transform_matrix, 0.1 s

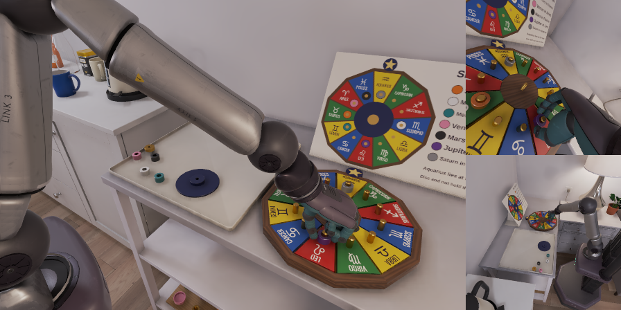R 498 -276 44, 1 1 -100, 71 -71 0, 22, tips 15 27 125, 24 64 126, 7 65 125, -10 41 59, -21 40 54. Base. Camera 133 -420 462, 56 62 -55, 73 -69 -3
matrix: 0.706 0.708 0.006 0.498 0.708 -0.706 0.007 -0.276 0.009 0.000 -1.000 0.044; gripper: 0.022; thumb: 0.015 0.027 0.125; index: 0.024 0.064 0.126; middle: 0.007 0.065 0.125; ring: -0.010 0.041 0.059; little: -0.021 0.040 0.054
base: 0.000 0.000 0.000

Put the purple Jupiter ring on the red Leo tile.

matrix: 0.706 0.708 0.006 0.497 0.708 -0.706 0.009 -0.275 0.010 -0.002 -1.000 0.055; gripper: 0.038; thumb: 0.015 0.019 0.125; index: 0.024 0.075 0.126; middle: 0.007 0.076 0.125; ring: -0.010 0.041 0.061; little: -0.021 0.040 0.055
